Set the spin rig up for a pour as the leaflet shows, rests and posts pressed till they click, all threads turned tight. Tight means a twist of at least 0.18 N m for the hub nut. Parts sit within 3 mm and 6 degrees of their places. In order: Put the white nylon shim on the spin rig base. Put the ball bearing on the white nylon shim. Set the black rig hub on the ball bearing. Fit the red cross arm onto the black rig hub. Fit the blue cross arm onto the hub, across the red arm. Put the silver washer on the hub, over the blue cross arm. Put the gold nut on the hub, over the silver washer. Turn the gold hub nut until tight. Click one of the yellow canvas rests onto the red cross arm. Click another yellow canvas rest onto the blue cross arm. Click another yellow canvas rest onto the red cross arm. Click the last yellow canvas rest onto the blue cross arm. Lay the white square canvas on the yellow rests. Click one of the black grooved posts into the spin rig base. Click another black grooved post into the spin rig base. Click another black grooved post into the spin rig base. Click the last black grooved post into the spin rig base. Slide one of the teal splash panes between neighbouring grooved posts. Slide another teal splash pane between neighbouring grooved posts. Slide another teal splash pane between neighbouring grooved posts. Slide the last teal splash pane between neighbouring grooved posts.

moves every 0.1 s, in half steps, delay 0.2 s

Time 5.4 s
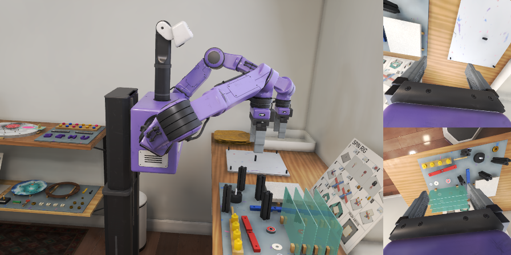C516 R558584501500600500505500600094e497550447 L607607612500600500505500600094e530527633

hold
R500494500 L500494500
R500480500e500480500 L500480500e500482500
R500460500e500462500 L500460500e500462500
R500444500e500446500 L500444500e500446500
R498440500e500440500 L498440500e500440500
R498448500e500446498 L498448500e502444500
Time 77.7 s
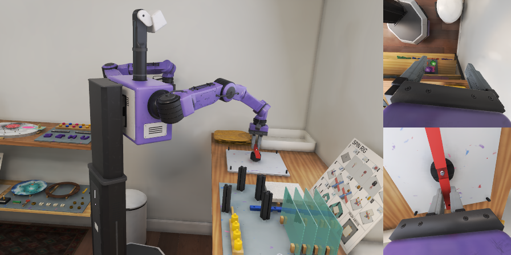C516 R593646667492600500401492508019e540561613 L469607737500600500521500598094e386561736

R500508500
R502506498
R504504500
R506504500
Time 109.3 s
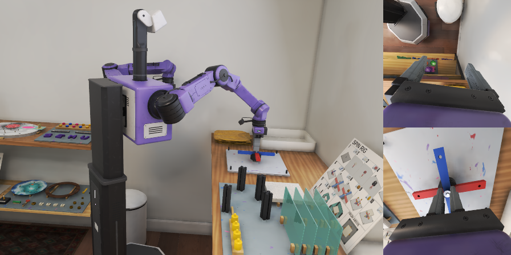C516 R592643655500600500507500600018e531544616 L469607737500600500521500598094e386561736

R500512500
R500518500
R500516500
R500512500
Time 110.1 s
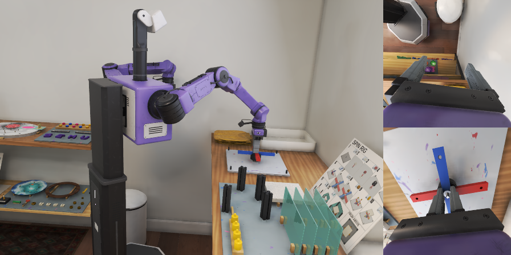C516 R592646655500600500507500600018e532546617 L469607737500600500521500598094e386561736

R500500500500500500510
R500500500500500500505
hold
hold
R500492500
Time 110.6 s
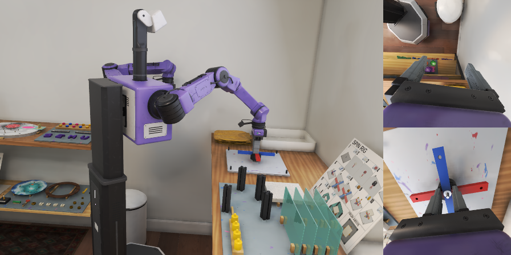C516 R592646655500600500507500600025e532546617 L469607737500600500521500598094e386561736

R500476500
R500454500
R500430500
R500424498
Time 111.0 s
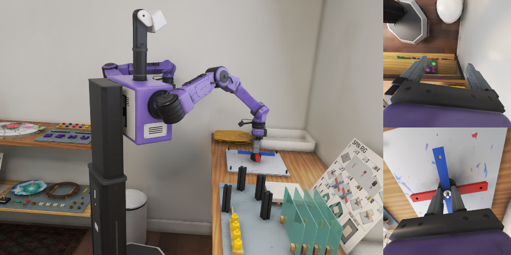C516 R592645655500600500507500600023e532545617 L469607737500600500521500598094e386561736

R500432498
R500454498
R500474500
hold
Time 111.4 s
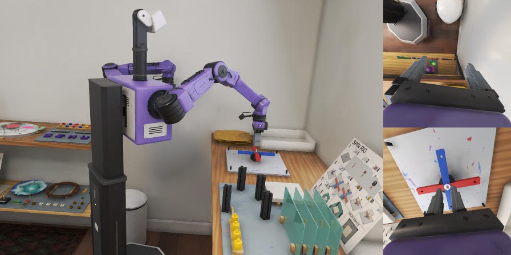C516 R592634655500600500507500600023e529539615 L469607737500600500521500598094e386561736

hold
hold
hold
B500500496
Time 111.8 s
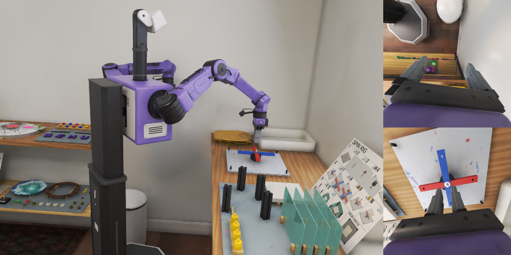C516 R592632655500600500507500600023e529538615 L469607737500600500521500598094e386561736

B500500482
R500500498 B500500462
L504498498 B500500445
R504502492 L506498496 B500500437
B500500438
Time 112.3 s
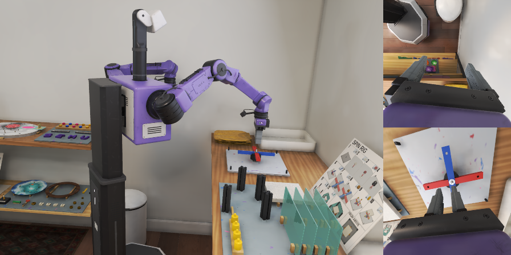C516 R594632645500600500513500599023e529538607 L477607735500600500527500596094e397561740

B500500448
R498498502 B500500466
hold
R498498506 L496500504
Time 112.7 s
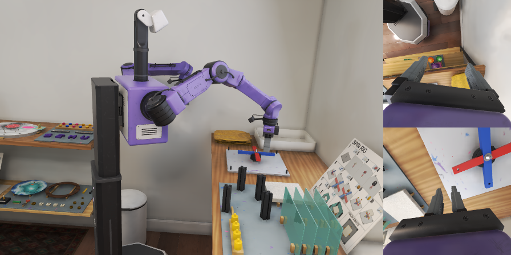C516 R598632620500600500528500596023e528538595 L495607727500600500541500591094e413560744

hold
hold
R500500500
L500500498
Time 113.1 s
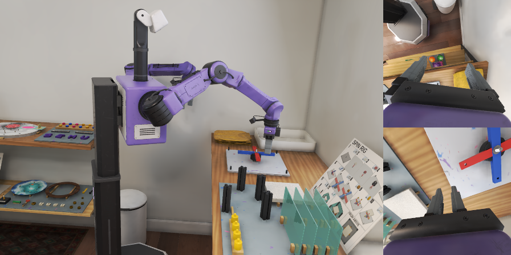C516 R598632617500600500530500595023e527538593 L498607726500600500543500590094e417561744

hold
hold
R494486494500502500519
R483474485500504500500
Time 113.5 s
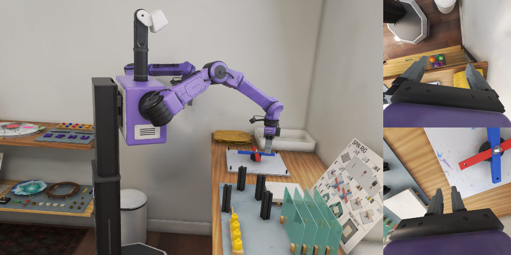C516 R598632617500600500530500595023e527538593 L498607726500600500543500590094e416561744

R458462460500510498500e463436482
R429460438500516498500e446410471
R404466419498522496500e430398466
R387474406498524496500e420402468
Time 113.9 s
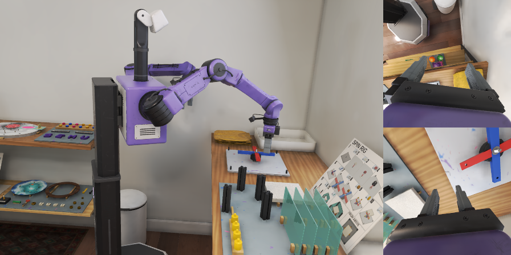C516 R595628615501600500532500595042e523531591 L498607726500600500543500590094e416561744

R381486400498526496500
R378492398498526498500
R378498396496528498500
R378500396496528498500
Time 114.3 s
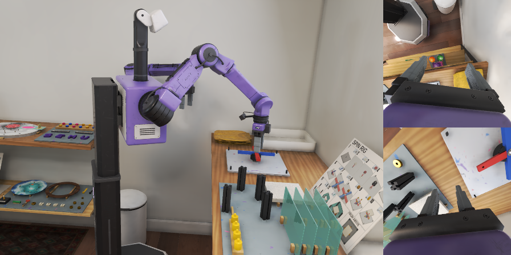C516 R579625601503600499544499590042e511516586 L498607726500600500543500590094e416561744

R378506396496528498500
R383514400496526498500
R395528411498524498500
R414542426498520498500
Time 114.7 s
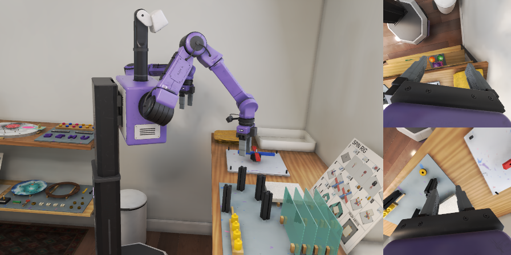C516 R564624587505600498555499584042e502510583 L498607726500600500543500590094e416561744

R441546449498514500500
R466542470
hold
R494514494
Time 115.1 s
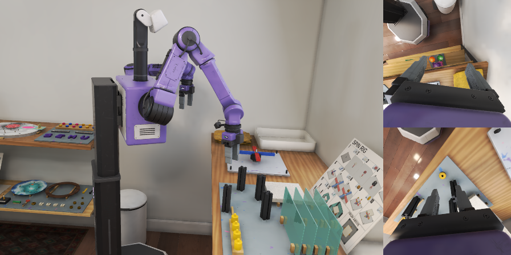C516 R549629575506600496564499577042e497507579 L497607726500600500543500590094e416561744

hold
hold
hold
hold
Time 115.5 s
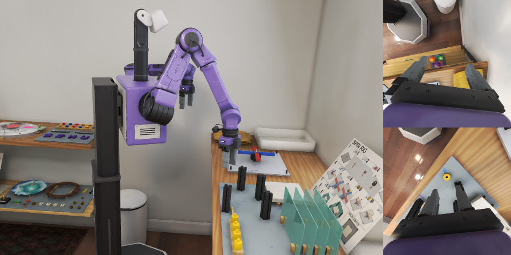C516 R548633573505600496565500576042e499507579 L498607726500600500543500590094e416561744

hold
R500516502
R500534502
R500560502
R500580500
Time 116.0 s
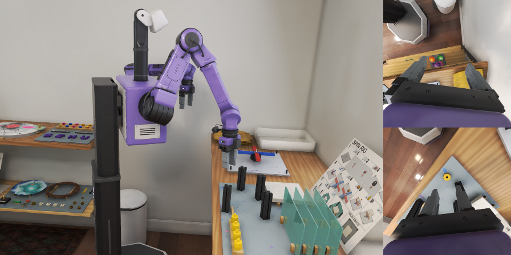C516 R547634573505600495565500576042e501508579 L498607726500600500543500590094e416561744

R500594500500500498500
R500598500
R500590500
R498576500
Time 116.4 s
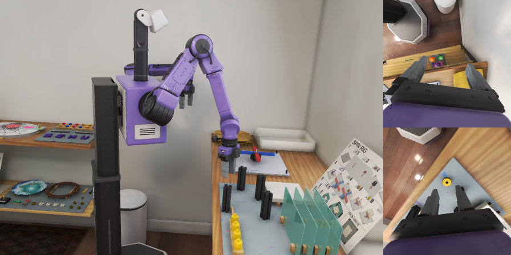C516 R548647573505600495565500576042e513515579 L498607726500600500543500590094e416561744

R500558500
R498542500
hold
hold
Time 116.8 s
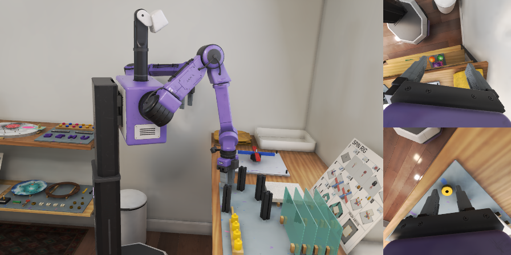C516 R547658573506600495565500576042e522522579 L498607726500600500543500590094e416561744

hold
hold
hold
R500500500500500500460
R500500500500500500460
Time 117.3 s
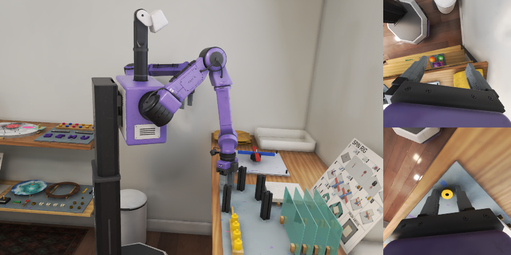C516 R547659573506600495565500576042e523523578 L498607726500600500543500590094e416561744

R500500500500500500464
hold
R500492500
R500478500
R498456502
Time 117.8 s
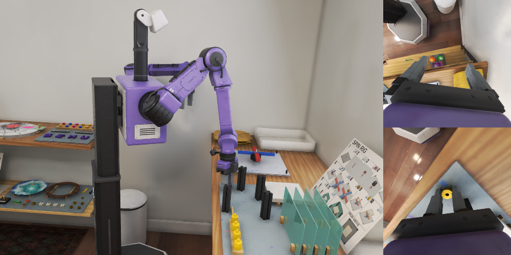C516 R547659573506600495565500576026e523523578 L498607726500600500543500590094e416561744

R490434507500496500500
R473428523500488500500
R448440549500474500500
R429464566500466502500
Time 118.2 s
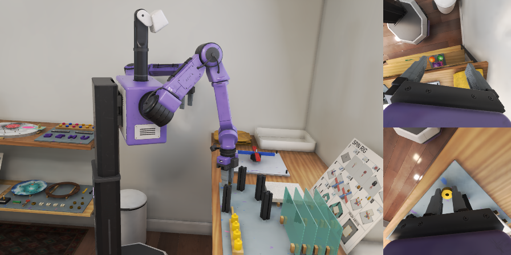C516 R546651574506600496563499577026e516517579 L498607726500600500543500590094e416561744

R424488572500462502500
R433508562500466502500
R452520545500476502500
R471522528500486500500
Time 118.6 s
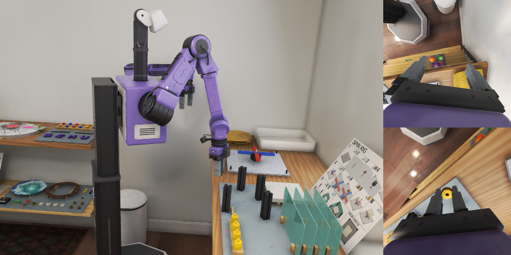C516 R536647584507600496549500587026e506513584 L497607726500600500543500590094e416561744

hold
hold
R498502500502498500500
hold
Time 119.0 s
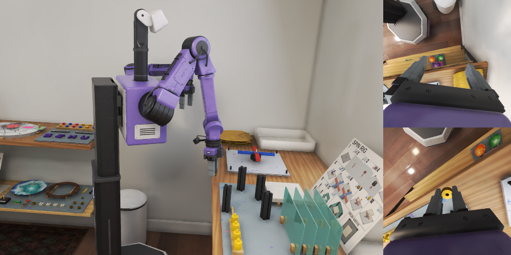C516 R532650587507600496544500590026e507514586 L498607726500600500543500590094e416561744

hold
R500500500500500500500
B505500496
B517500487
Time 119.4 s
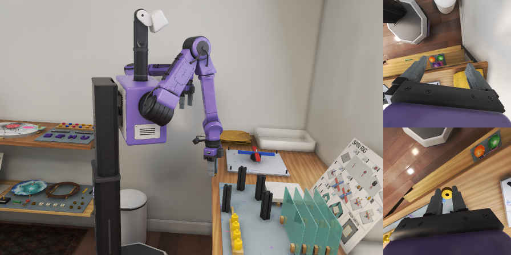C516 R532650587507600497543499590026e507514586 L498607726500600500543500590094e416561744

B533499474
R508504500 L510502501 B543499466
B543499466
B531499476
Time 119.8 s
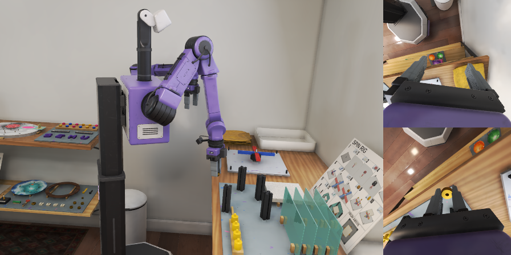C516 R540650585507600497548499588026e516514585 L514607725501600500548500588094e434561748

B515500490
R486492499 B503500512
B499500534
L490498503 B499500552
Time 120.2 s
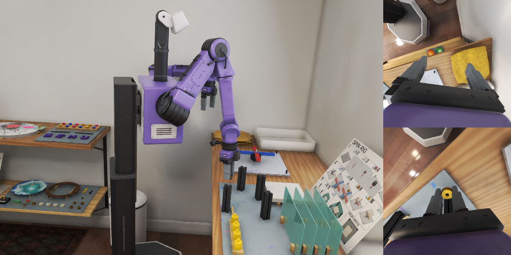C516 R549651584506600497551500586026e523514585 L527607725499600500551500586094e447561751

R506502506 B499500561
B500500562
B500500554
B500500539
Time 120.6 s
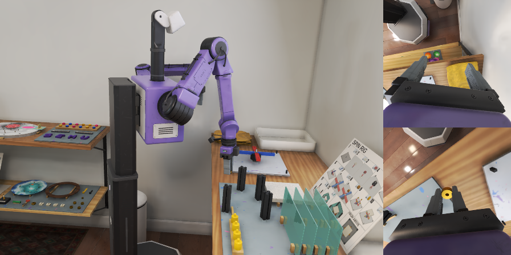C516 R551650597507600497539500592026e525514592 L511607734500600500539500592094e432561749

B500500519
hold
R504502496 L508500498
R502500498
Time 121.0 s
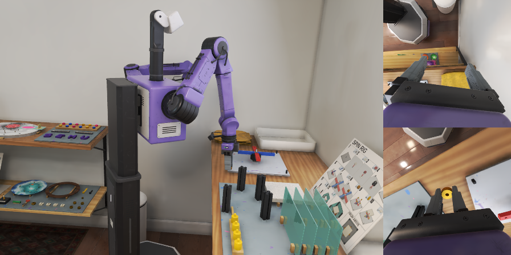C516 R552650606507600498531500595026e527514601 L499607738500600500530500595094e416562746

hold
hold
L498500500
hold
